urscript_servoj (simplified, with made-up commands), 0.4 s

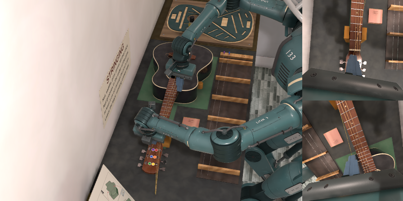R joints 97 17 -111 82 -80 71 162, 506 -53 831, 1 2 -100, 98 -18 1, 0. L joints 84 43 -97 70 111 -70 -78, 551 230 809, -3 -38 -93, -99 16 -3, 0. Torso joints 320. Base. Camera 284 1339 2086, 17 -71 -69, -98 -22 -2
right: servoj([1.6957, 0.2975, -1.9349, 1.4256, -1.3959, 1.2403, 2.8297])
right: rq_move(255)
left: servoj([1.4608, 0.7491, -1.6962, 1.2233, 1.9418, -1.2248, -1.3619])
left: rq_move(255)
set_torso([0.320])
set_base([0.000, 0.000, 0.0000])

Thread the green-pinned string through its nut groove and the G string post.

right: servoj([1.6927, 0.2829, -1.9321, 1.4112, -1.3940, 1.2427, 2.8305])
right: rq_move(254)
left: servoj([1.4575, 0.7523, -1.6937, 1.2158, 1.9424, -1.2280, -1.3724])
set_base([0.000, 0.000, -0.0002])
